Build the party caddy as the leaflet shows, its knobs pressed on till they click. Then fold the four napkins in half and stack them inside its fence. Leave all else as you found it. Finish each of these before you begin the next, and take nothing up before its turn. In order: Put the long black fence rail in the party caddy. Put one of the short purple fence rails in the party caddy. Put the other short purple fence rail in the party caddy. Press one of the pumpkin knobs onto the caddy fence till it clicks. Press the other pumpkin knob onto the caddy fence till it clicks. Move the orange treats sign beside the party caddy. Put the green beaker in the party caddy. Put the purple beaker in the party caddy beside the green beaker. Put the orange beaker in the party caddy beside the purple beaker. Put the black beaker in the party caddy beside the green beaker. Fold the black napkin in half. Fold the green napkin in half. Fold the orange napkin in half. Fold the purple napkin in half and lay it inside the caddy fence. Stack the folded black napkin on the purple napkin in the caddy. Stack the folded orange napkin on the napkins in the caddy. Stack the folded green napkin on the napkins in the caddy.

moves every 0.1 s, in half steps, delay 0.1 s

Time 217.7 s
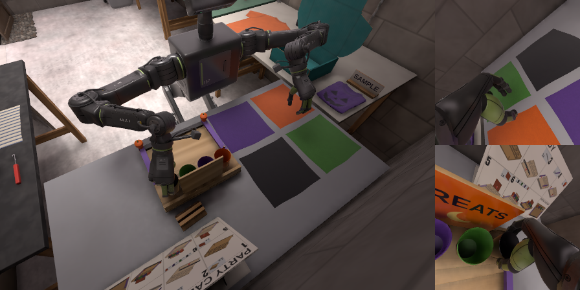C556 R460658323490599503506504400053t515512624i523581625m506581625r490543556l478542551e392620374 L583648403500600500447500585040t515481625i524426625m506425625r490459566l478461560e616614486

R501502502
R501502502
R501502502
R501502502
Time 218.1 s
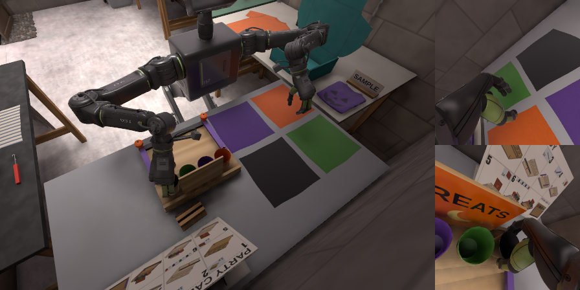C556 R460659323489599503506504400053t515512624i523581625m506581625r490543556l478542551e392620374 L583648403500600500447500585040t515481625i524426625m506425625r490459566l478461560e616614486

R501502502
R500502500
hold
R499500503
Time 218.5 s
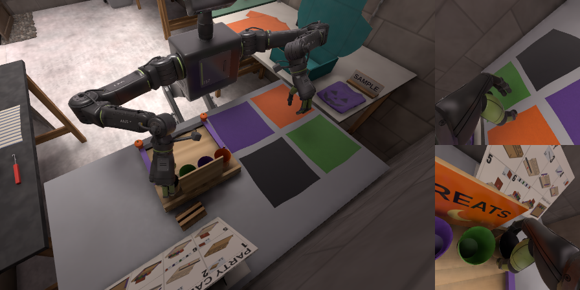C556 R460660323489599503506504400053t515512624i523581625m506581625r490543556l478542551e392620374 L583648403500600500447500585040t515481625i524426625m506425625r490459566l478461560e616614486

hold
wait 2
Rt500505500i500498500m500498500
Rt499500500i500499500m500499500
Rt500498500i500502500m500502500
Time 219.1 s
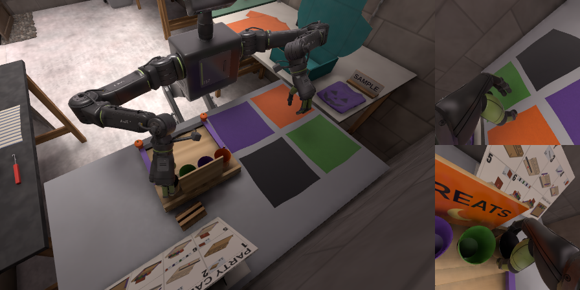C556 R460660323489599503506504400054t515512624i523581625m506581625r490543556l478542551e392620374 L583648403500600500447500585040t515481625i524426625m506425625r490459566l478461560e616614486

Rt500496500i500504500m500504500
Rt501493500i500508500m500507500r500499502l500499501
Rt501494500i500505500r500498506l501497503
Rt500497500r500499504l500499504
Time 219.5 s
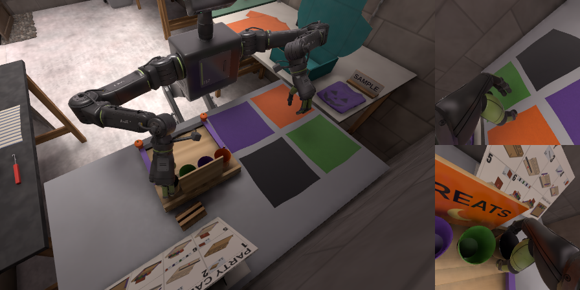C556 R460660323489599503506504400062t515508624i523586625m506585625r490542556l478542551e392620374 L583648403500600500447500585040t515481625i524426625m506425625r490459566l478461560e616614486

Rr500499503l500499503
Rr500499505l500501504
Rl501499504
Rr500500504l501499504
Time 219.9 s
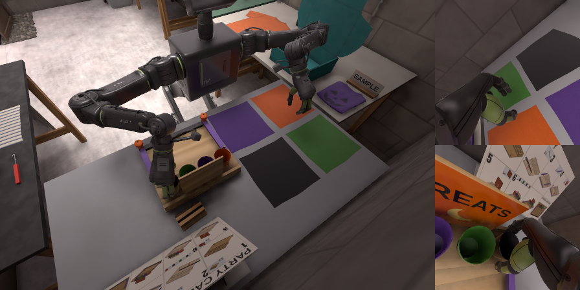C556 R460660323489599503506504400068t515505624i523588625m506588625r490540562l478540555e392620374 L583648403500600500447500585040t515481625i524426625m506425625r490459566l478461560e616614486

hold
Rr500500501
R500494500
R500490500
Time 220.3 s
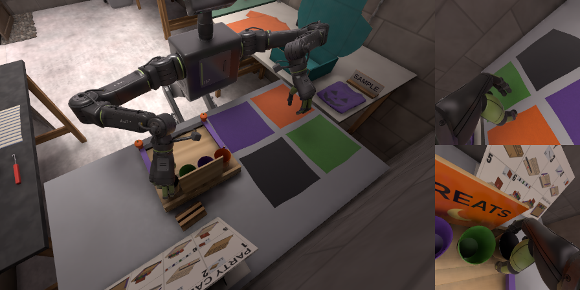C556 R460660323489599503506504400068t515505624i523588625m506588625r490540566l479539559e392620374 L583648403500600500447500585040t515481625i524426625m506425625r490459566l478461560e616614486

R501484502
R501476502
R501468502
R501464502
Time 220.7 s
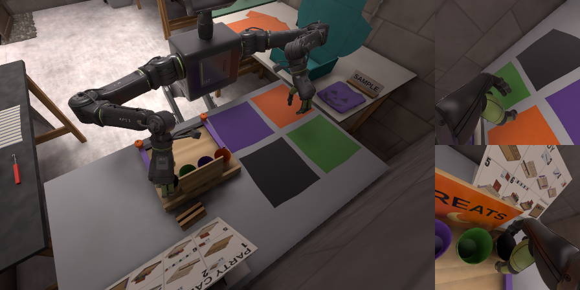C556 R460656323489599503506504400068t515505624i523588625m506588625r490540566l479539559e392620374 L583648403500600500447500585040t515481625i524426625m506425625r490459566l478461560e616614486

R500464500
R500466500
R501472502
R499480503
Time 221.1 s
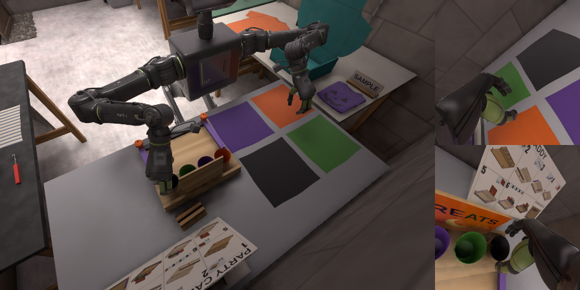C556 R460649323490599503506504400068t515505624i523588625m506588625r490540566l479539559e393618373 L583648403500600500447500585040t515481625i524426625m506425625r490459566l478461560e616614486

R498488501
hold
R501498502
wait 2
R501494506t500513500i500488500m500488500 L502498499
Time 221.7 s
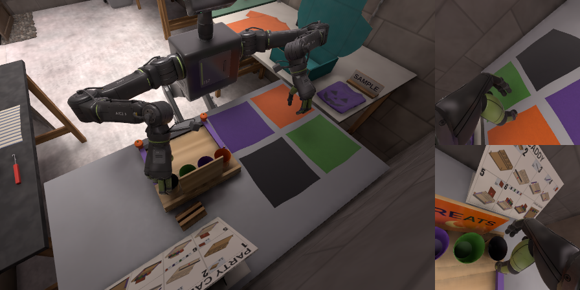C556 R460648323490599503506504400068t515505624i523588625m506588625r490540566l479539559e393617373 L583648403500600500447500585040t515481625i524426625m506425625r490459566l478461560e616614486

R501492515 L503500496500502500500
R505486527t500512500i500489500m500488500 L503500492500504500500
R508480537499498498500t500502500i500499500m500499500 L505500488500504500500
R514476545499496498500t501506499i500497500m500497499r500501498l500501498 L508502485500506500500
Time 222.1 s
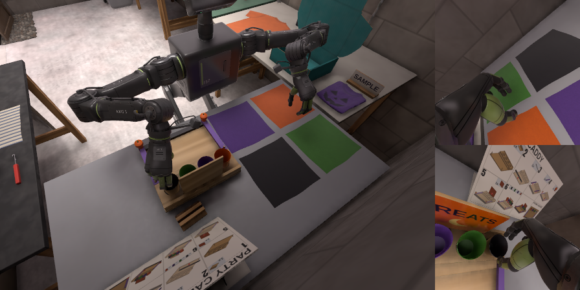C556 R460646326489599503506504400045t515517624i523577625m506577625r490540566l479539559e393617373 L584648402500600500448500586040t515481625i524426625m506425625r490459566l478461560e616614485

R520476551501492497500t500499500i500499500m500499500r500501500l500500501 L508502480500508500500
R531480551501486497500t500503500i500497500m500496500r500500499l501500500 L509502478497508499500
R538486548501482497500t500498500i501500500m500501500r500500501l500500501 L510502477497508499500
R547490543501478497500t500504500i500498500m500498500e513484491 L510504477500508500500
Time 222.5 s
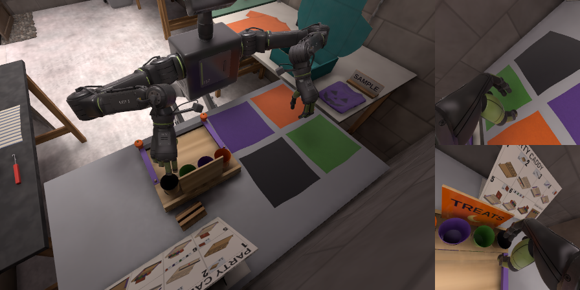C556 R464642336491600502512503401041t515519624i523575625m506574625r490541565l479539559e393616373 L586649398500600500453501588040t515481625i524426625m506425625r490459566l478461560e616615483

R554494539500474496500t500500501i501500500m500501500r500500501e515484490 L510502477500508500500
R558498538500470496500t500500501i499500500e519486488 L510502477498510501500
R560498537499468494500t500499500i500501500 L509502478497510499500
R560498537501470493500 L509502478499508498500
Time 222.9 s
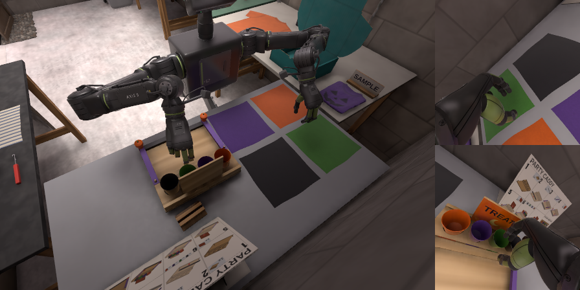C556 R475641344493600500531503405039t515520625i524574625m506574625r490540566l478539559e397613371 L588650392500600499459501591040t515481625i524426625m506425625r490459566l478461560e616615481

R558498538502470495500 L508502476500508500500
R556498534500470496500 L510502477500508500500
R557500531499472494500 L509502478497508499500
R559502528499474494500 L509502478497508499500
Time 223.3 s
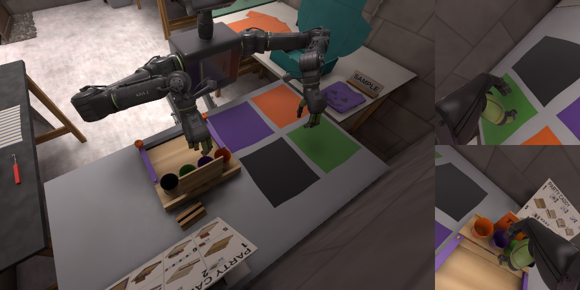C556 R488641352497600499552501414040t515520624i524575625m506575625r490540566l478539559e402611367 L590651387501600499464501593040t515481625i524426625m506425625r490459566l478461560e616616478

R561504522500476496500 L508502476500508500500
R565508512500482496500e545490479 L508504476500508500500
R566514502501488497500e552490478 L505504475500508500500
R567520495499492498500e558494477 L501506475
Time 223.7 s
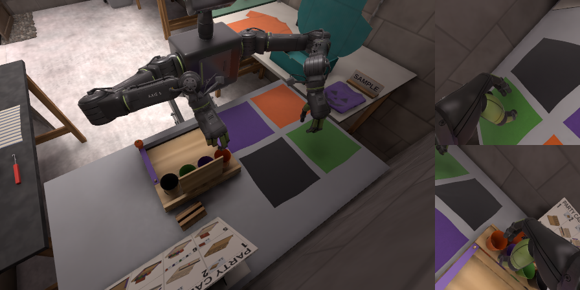C556 R502642356500600499566499425040t515520624i524575625m506575625r490540566l478539559e411609363 L592652381501600499470501595040t515481625i524426625m506425625r490459566l478461560e615617475

R568522487 L495510473497504499500
R569524482 L490514472
R570526479 L488518472
R571526477 L485518472500500500500
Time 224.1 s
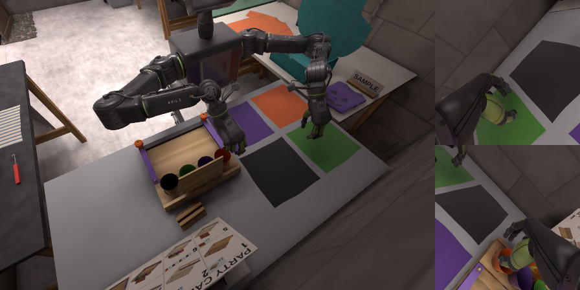C556 R517647353501600499568499427040t515520624i524575625m506575625r490540566l478539559e424609358 L591655375501600498474502596040t515481625i524426625m506425625r490459566l478461560e614618470

R568528474 L486516469e490502467
R561532470 L484518470e489498470
R556536464 L484518470e488502468
R546538463 L484518470
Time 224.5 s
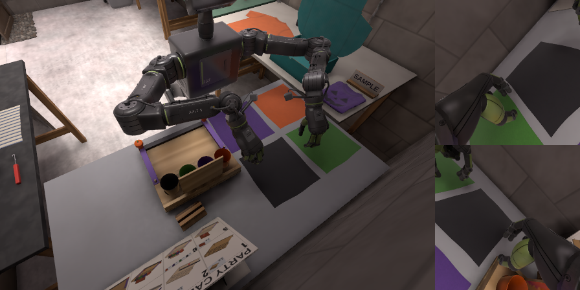C556 R532654347501600499568499427040t515520624i524575625m506575625r490540566l478539559e438611355 L588659368501600498474502596040t515481625i524426625m506425625r490459566l478461560e612619463

R539538462 L485516472
R529540465 L485522476
R521538471499498498500e521518498 L487522480
R515534481e515514499 L492524484
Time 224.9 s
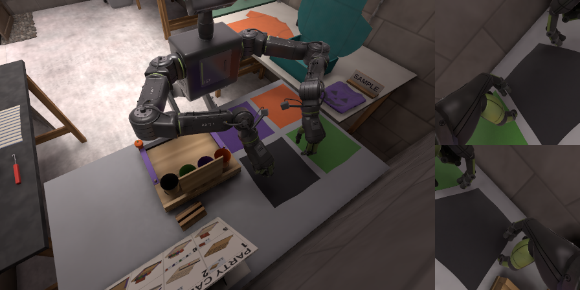C556 R541663339501600499568499427040t515520624i524575625m506575625r490540566l478539559e447616354 L585664362501600498474502596040t515481625i524426625m506425625r490459566l478461560e610621457

R508528489 L493526490
R503524496 L498524496
R502516499 L500518500
R500510500 L498512501
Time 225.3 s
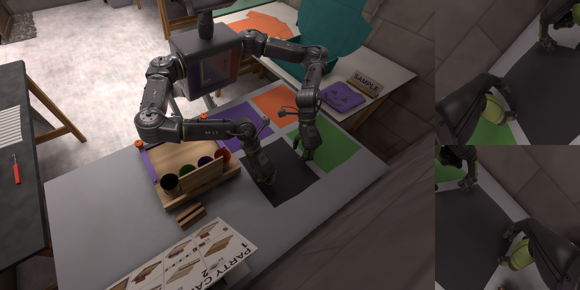C556 R544670336501600499569498427040t515520624i524575625m506575625r490540566l478539559e449619354 L584669359501600498474502596040t515481625i524426625m506425625r490459566l478461560e609623455

R498506501 L498508501
hold
R499500503
hold
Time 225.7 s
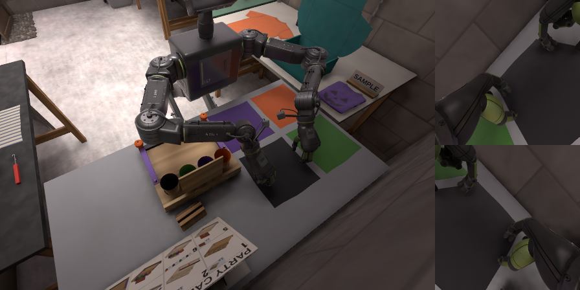C556 R544672335501600499569498427040t515520624i524575625m506575625r490540566l478539559e449620354 L584672359501600498474502596040t515481625i524426625m506425625r490459566l478461560e609625455

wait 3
L501498502
L502498504
hold
hold
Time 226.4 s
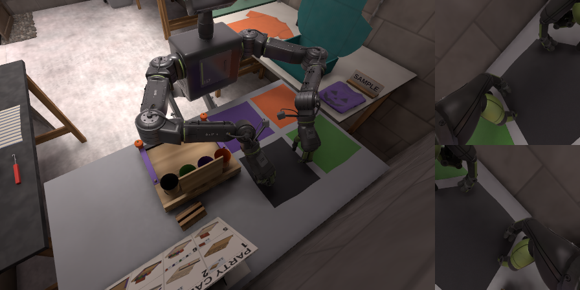C556 R544672336501600499569498427040t515520624i524575625m506575625r490540566l478539559e449620354 L584672359501600498474502596040t515481625i524426625m506425625r490459566l478461560e609625455

hold
R498500501 L498500501
R500506500 L497506499
R499512498 L496512497
R500512500 L495514496
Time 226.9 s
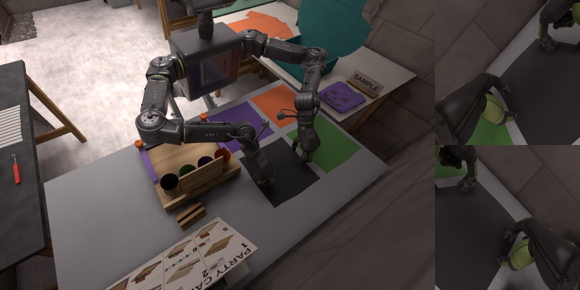C556 R544673335501600499569498427040t515520624i524575625m506575625r490540566l478539559e449621354 L584673359501600498474502596040t515481625i524426625m506425625r490459566l478461560e609625455

R500510500 L496512497
R499510503 L497510499
R499510503 L498508501
R498508501 L498508501
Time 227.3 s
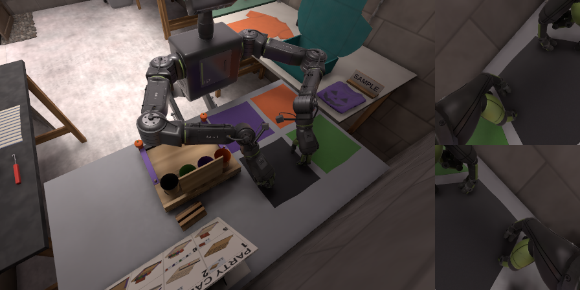C556 R544675335502600499569498427040t515520624i524575625m506575625r490540566l478539559e449622354 L584676358501600498474502596040t515481625i524426625m506425625r490459566l478461560e608627454

R498508501 L498506501
Rt501499500 L500506500
L501506502
R498506501
Rt501499501
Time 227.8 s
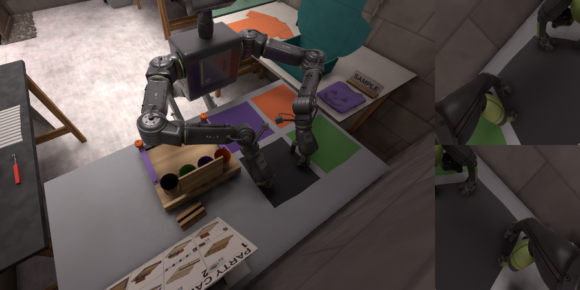C556 R544675335502600499569498427040t515520624i524575625m506575625r490540566l478539559e449622354 L584677358501600498474502596040t515481625i524426625m506425625r490459566l478461560e608628454

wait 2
Lt501499499
hold
Rt501498500
hold
Lt500497500i500502500m500501500
R496504502 Lt501491499i500504499m500504499r500500498l500500498
R496504502501500502500t502499501 L500504500502500499500t501486498i499507499m500507498r500500497l501500497
R498506501502500504500 L500506500504500503500t501486498
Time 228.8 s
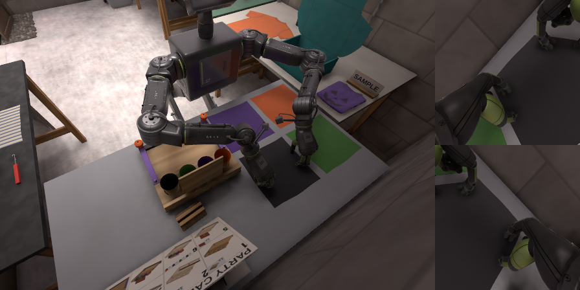C556 R544675335501600499569498427040t515520624i524575625m506575625r490540566l478539559e449622354 L584677358501600498474502596039t515481624i524427625m506427625r490459566l478461559e608628454

R500506500504500503500t501498501 L500504500504500503500t500503501i500496501m500496501r500500502l500500502
R500498500500500500500t501498500 L500498500500500500500i501494501m500494502r500500502l500500502
Rt501498500 Li501493502
Li501493501
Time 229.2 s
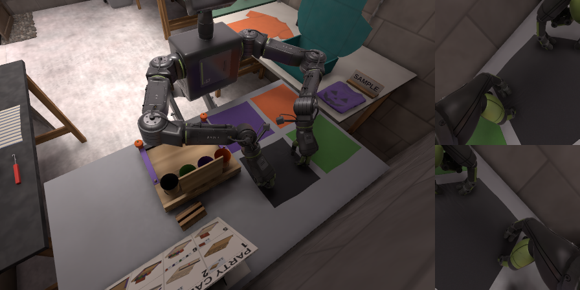C556 R544675335500600501569500427040t515519625i524575625m506574625r490540566l478539559e450622354 L584677358500600500474500596033t515477624i523430625m506428625r490460566l479461559e608628453

L499500503t500503500
Rt500499500 Lt500503500i501495500
Rt500500499 Li501496500
R498500501 Lt500501500
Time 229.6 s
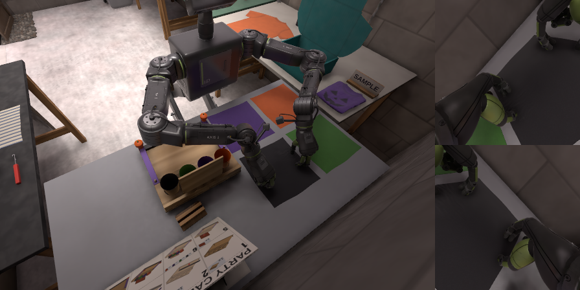C556 R544675335500600500569500427041t515519625i524575625m506575625r490540566l478539559e450622354 L584677358500600499474501597041t515481624i524425625m506426625r490460566l479461559e608628453

R498502501503500501500 L499502503503500501500
R498502501 L499504503504500503500t500500501
R498504501504500503500t500503500i500498500m500498500 L500506500504500503500t500499500i500499500
Rt500509499i500495499m500495499r500500498l501500498 Lt500499500i499500500
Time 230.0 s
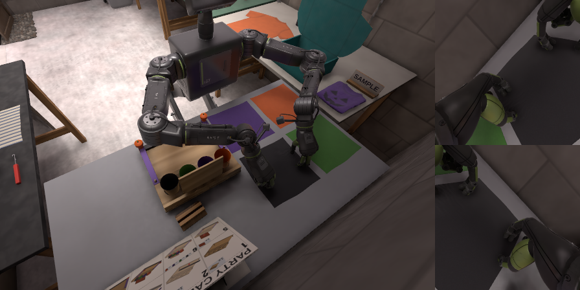C556 R544675335500600501569501427041t516519624i524575625m506575625r490540566l478539559e450622354 L584677358499600500474499597042t515482625i524423625m506426625r490460566l479461559e608628453

R499506503t501514498i499492499m500493498r500500497 L499506503503500501500i500500501
Rt499498501i500501500m500501500r500500501l500500501 Li500500501m501499501
R497506504t499495501i500501500m500501501r500500502 Lt500499500m501500501
Ri500498500 L499506503t500496500i499502500m500501500
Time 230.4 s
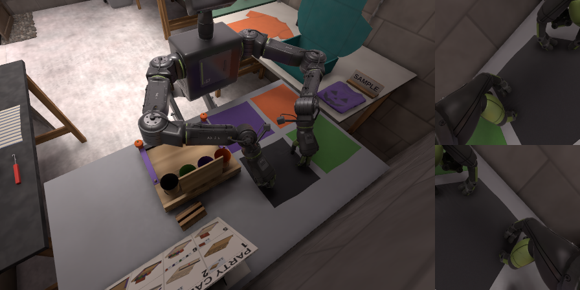C556 R544675335500600502569501427032t516526624i523574625m506572624r490540565l479539559e450622354 L584677358499600501474499597041t515481624i524424626m506426625r490460566l479461559e608628453

Lt501487498i499507499m500506499r500500498l500500499
Rt500506499i500498500m500498500r500500499l501500499 Lt500495499i499505499m500504499r499500500l501500500
Rt501513498i500495499m500495499r500500497l501500497 Lt501488497i499511498m500508498r500500498l500499498
Rt501517497i499493499m500493498 Lt499506501i500504500m500498501r500500501l500500501
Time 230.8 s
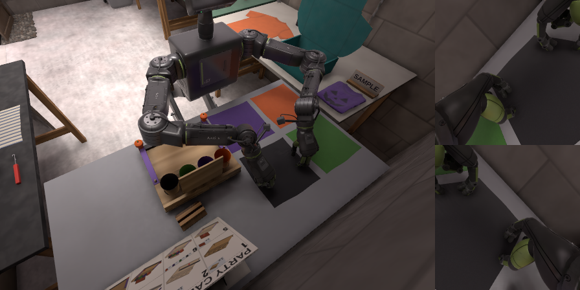C556 R544675335500600502569501427035t515523624i524573625m506572625r490540566l478539560e450622354 L584677358499600501474499597029t516472623i524425626m506430625r490460565l479461559e608628453

Rt500497501i500500501m500500501r500500501l500500501 Lt499505501i500501500m500499501
Rt500495501i500498500m500501501l500500502 Lt499503501i500501500m500499501
Rt499492502i500499500 Lt501492499i500505499m500504499r500500499l500500499
Ri500495500m500498500 Lt500498501i500505500m500503500r500500501l501500500
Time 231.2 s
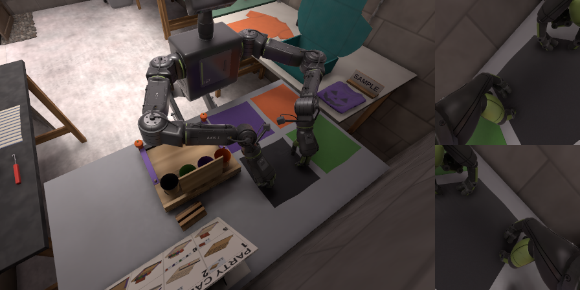C556 R544675335500600501569501427028t515528623i524574625m506569625r490540566l479539559e450622354 L584677358499600501474499597031t515474624i524426625m506430625r490460566l479461560e608628453

Ri500495500 Li500502500
Lt500495499i499505499m500503499r499500500l501500500
Rt501505499i500497499m500498499 Lt500501500i500506500m500500501r499500500l500500501
Rt501516496i499491498m500494498r500500497l500500498 Lt500501500i500501500
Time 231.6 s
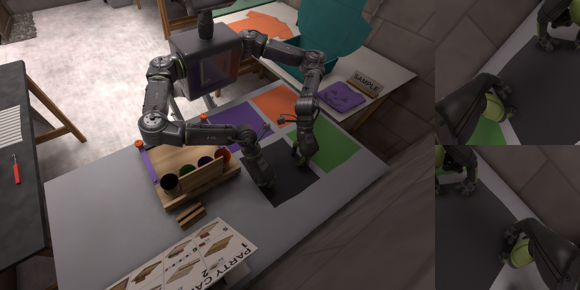C556 R544675335500600501569501427028t515527624i524573626m506567625r490540566l479539559e450622354 L584677358498600501474499597024t515469624i524427625m506435624r490460566l479461559e608628453

Rt502525492i499486497m499489496 Lt500497499i500504499m500501499r500500499l500500499
Rt502523491i498485496m499490496r500500497l501500497 L498508505t500501500i500503499m500501499r501500500l500500499
R498498501500500500500t499490503i500502500m500504502r500500502l500500502 L498498501500500500500t501490498i499508499m500506498r501500499
Rt499492504i500500501m500501502r500500501l500500501 Lt502482494i499513498m499509497r500500497l501500498
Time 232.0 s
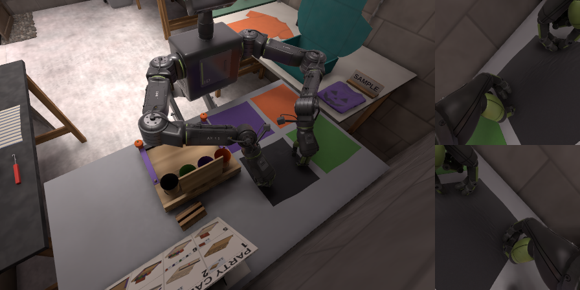C556 R544676335500600502569502427000t517550617i523562623m506557621r490540563l479539557e450623354 L584677358499600501474499596023t515469624i524427625m506435624r490460565l479461559e608628453

Rt500502500i500497500m500496500r500501498l500501499 Lt502477491i498514497m499511496
Rt502518493i499490498m500489496r500500497 Lt502482493i499510497m499509497r500500497l501499497
Rt502518492i499490497m500491496r500500497l501501497 Lt501491497r500500497
Rt498481505i501505502m501510503r500499503l500499503 Lt498523507i501493502m501488504r500500502l500500502
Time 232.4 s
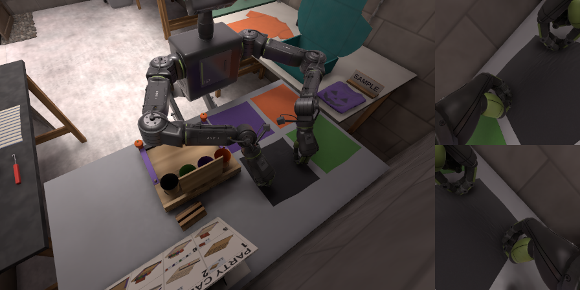C556 R544675335500600502569501427000t517550618i522559623m506554622r490541562l479540556e450623354 L584677358498600501474499597000t517449617i523440623m505446621r490460562l479461556e608628453

Rt498467507i501517503m500523504r500500504l500498503 Lt498536507i501481503m501477504r500500504l500501504
R501496502t498461506i501525502m500528504l500499503 L501494502t498539505i501476502m501473503
R501494502i501523501m500520501 L501492502m500481501
R500492500i500517499m500514500 L500492500t500511500m500490500r500500501
